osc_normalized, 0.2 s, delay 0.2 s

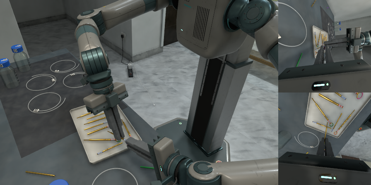R 570 201 888, -9 33 -94, -97 -26 0, 4. L 555 263 901, 24 -91 -34, 9 -33 94, 8. Base. Camera 736 648 1425, -38 -70 -61, -88 48 0

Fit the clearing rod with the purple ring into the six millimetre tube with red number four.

[0.000, 0.000, 0.000, 0.000, 0.000, 0.000, 1.00, -0.005, 0.014, 0.006, 0.000, 0.000, 0.000, 0.93, 0.000, 0.000, 0.000]
